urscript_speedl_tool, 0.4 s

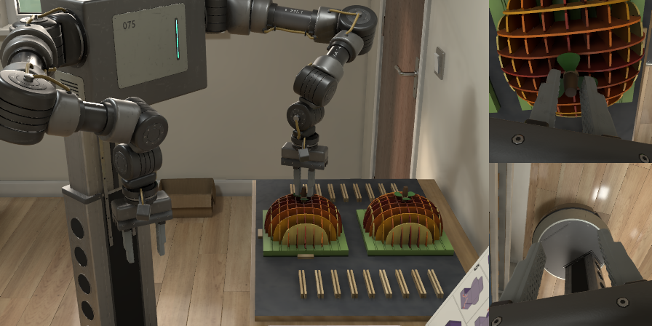R -213 702 1213, 0 100 0, -91 0 -42, 54. L 141 744 1587, 0 100 0, -94 0 34, 22. Base. Camera 888, -1 39 92, 100 2 0

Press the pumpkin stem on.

speedl(in_tool([0.000, 0.000, 0.000, 0.00, 0.00, 0.00]), a=5) # right
rq_move(130) # right
speedl(in_tool([0.000, 0.000, -0.061, 0.00, 0.00, 0.00]), a=5) # left
rq_move(255) # left
set_base([0.000, 0.000, 0.000])
